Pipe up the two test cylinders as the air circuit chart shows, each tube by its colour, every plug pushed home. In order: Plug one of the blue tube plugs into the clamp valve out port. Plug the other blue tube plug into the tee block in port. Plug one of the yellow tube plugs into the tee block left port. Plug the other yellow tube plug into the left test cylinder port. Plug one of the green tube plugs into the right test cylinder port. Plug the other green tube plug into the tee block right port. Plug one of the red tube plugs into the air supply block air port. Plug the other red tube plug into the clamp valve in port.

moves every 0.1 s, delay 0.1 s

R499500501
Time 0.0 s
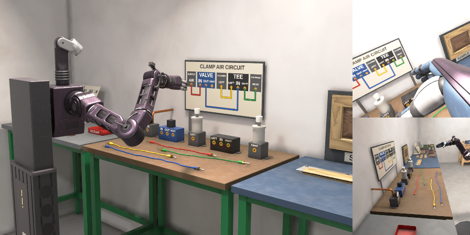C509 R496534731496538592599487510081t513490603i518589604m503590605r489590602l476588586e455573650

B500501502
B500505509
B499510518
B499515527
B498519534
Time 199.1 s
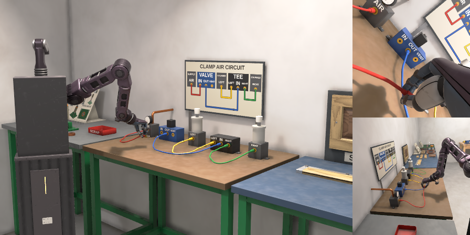C509 R452613832529595506566475571007t512528605i519547605m507549606r491536547l482535543e428517781

R502496514491477502500
R502496514491477502500
R502497514491478502500
R502498514491477502500
R502500515492477502500
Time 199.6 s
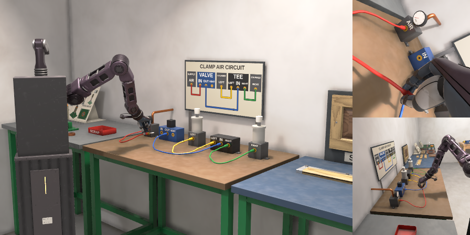C509 R453611839524597500530492595007t512528605i519547605m507549606r491536547l482535543e426513784

R502500515492477502500
R502501514491478501500
R502501514491478501500
R501502515491477502500e511520505
R502502514491477502500e512522507
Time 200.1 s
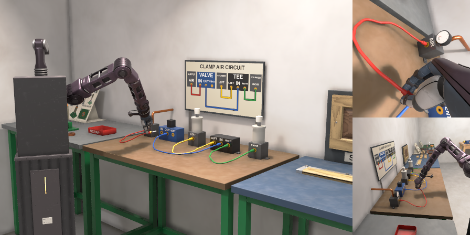C509 R455612846522597494488509599007t512528605i519547605m507549606r491536547l482535543e430518786

R502502514491478502500e511519513
R502504517491478502500e512521521
R503506522491477501500e512523528
R504508525491479501500e511523534
R504510525492481501500e509524536
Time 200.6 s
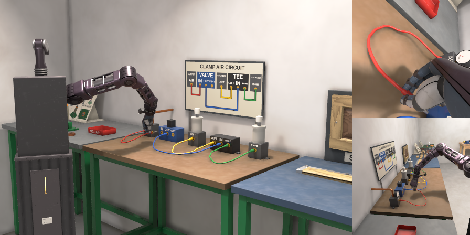C509 R457614855523597488448523582007t512528605i519547605m507549606r491536547l482535543e436529794

R503509522494485501500
R502507517496489501500
R500503508497494500500
hold
hold
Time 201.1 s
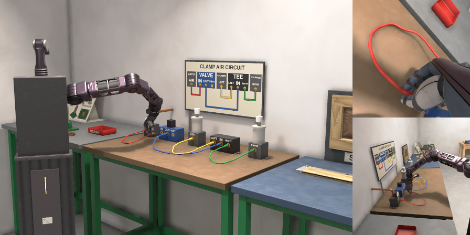C509 R459618865525595483429530564007t512528605i519547605m507549606r491536547l482535543e438538808

R499499500
hold
R501500503501501500500
R505500508
R508500510501501499500
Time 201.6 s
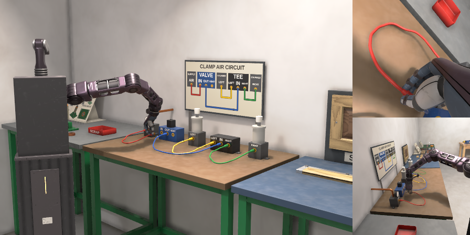C509 R460618865525595484429530564007t512528605i519547605m507549606r491536547l482535543e438538808

R508500510
R506499509500501499500
R505499507
R505499506
R505499506
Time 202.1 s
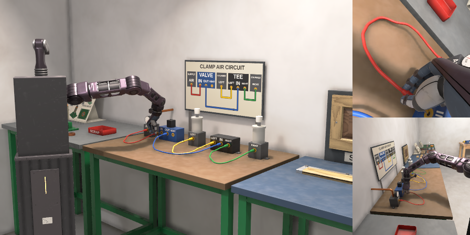C509 R464618870526595484430530565007t512528605i519547605m507549606r491536547l482535543e438541813

R505499506
R505500506
R504499505
R505499505
R505500505
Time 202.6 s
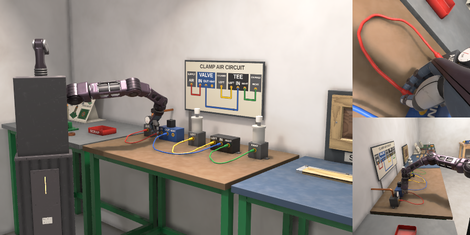C509 R467618872525595483430530565007t513528605i519547606m508549607r491536547l482535543e438544817

R504500505
R502500504503500498500
R500501503506498495500
R500501502509497491500
R500501500511496489500
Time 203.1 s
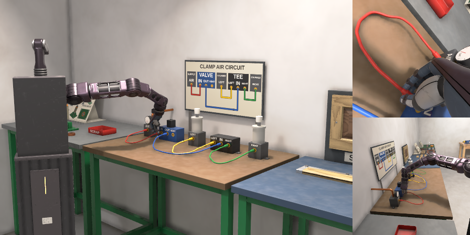C509 R468618873528595488430529565007t514528605i520547606m508549607r491536547l482535543e438544816

R499501500513495488500
R499501500514494487500
R500501500514494487500
R500502500514495486500
R500502501513495487500
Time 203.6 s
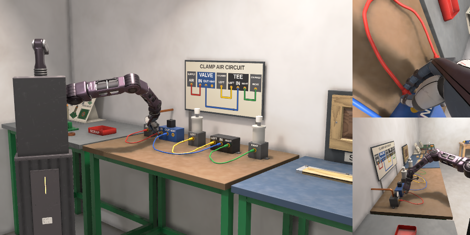C509 R468618873548587512430529565007t513528605i520547605m508549607r491536547l482535543e438538805

R500502501513495488500
R500502501510496490500
hold
hold
hold
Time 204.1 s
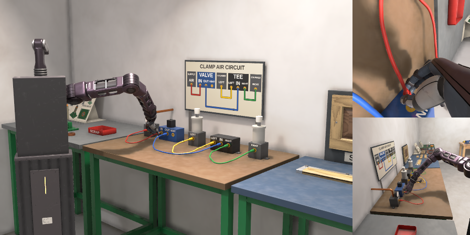C509 R467619873560574531431530565006t513528605i519546605m508549607r491536547l482535543e438537798

R503500504t505539477i496482491m496478487r500500501
R504500504t510550459i494474484m495471479
R506500505t510550457i493473483m495470478
R507500506r500501499
R509500508
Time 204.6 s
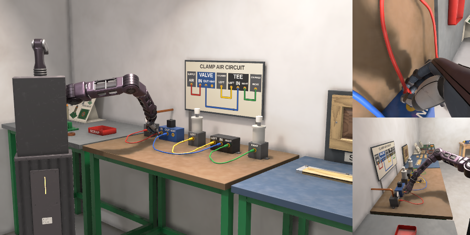C509 R468619873560574531430530565004t514530604i521545605m506549606r491536548l482535543e438538798

R510500509t509549458m496469478
R511500510
hold
R510501509
R511501509
R513501511e502511502
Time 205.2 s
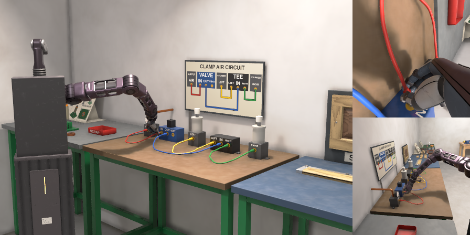C509 R468619873559574530430530564004t514531604i521546605m506549606r491536547l482535543e439540798

R515501514e502512503
R511501512e501508503
R510500512e501506506
Re501505505
hold
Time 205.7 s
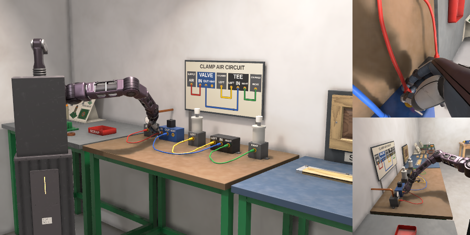C509 R470619875560574530430530564004t514530604i521545605m506549606r491536547l482535543e439542799

hold
hold
R506501507t507546464i493478487m497473482r500500501
R503501504t502528486i497493496m498490493r500500502l500500501
R501501502502501499500t499492500i499515501m500513499r500497505l501499505
R499500502t499478500i500523500m500521499r500498507l501498506
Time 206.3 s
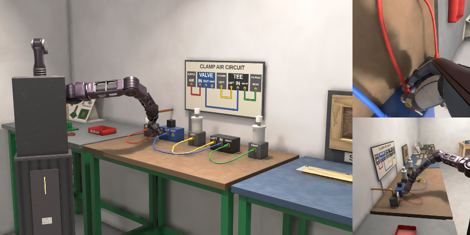C509 R470619875560574531430530565005t514530604i521545605m505550606r491536548l482535543e439541798

R498500502t499474500i500525500m500522500
R495496498t499482500i499514500m500512500r500500503
R490488494t499494500i499505500m500503500l500500501
R483482491i499499500m500499500
R477474489t500501500
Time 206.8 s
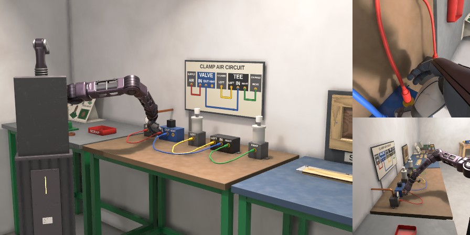C509 R469617875561573531431530566053t512507604i520572605m505572605r492534555l482533549e438538797

R472468487i500499500m500499500
R468463486
R467462485
R469464485
R472468487
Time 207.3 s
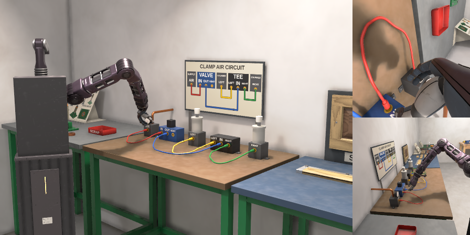C509 R454600867561573531431530566050t512508604i520570605m505571605r492534555l482533550e430516791

R478474490
R484481493
R491491496
R496497499
hold
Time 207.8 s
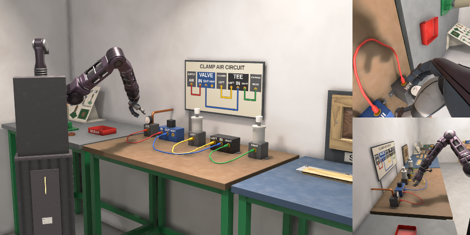C509 R444588862561573531431530566050t512508604i520570605m505571605r492534555l482533550e421504786

R499500501
hold
hold
hold
hold
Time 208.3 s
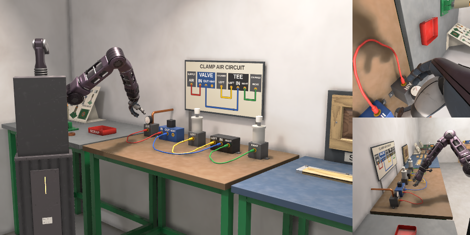C509 R444588862561573531431529566050t512508604i520570605m505571605r492534555l482533550e421504786

hold
hold
hold
hold
hold
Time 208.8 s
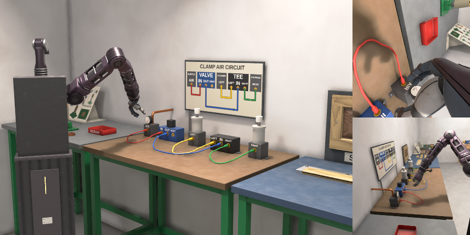C509 R444588862561573531431529566050t512508604i520570605m505571605r492534555l482533550e421504786

done
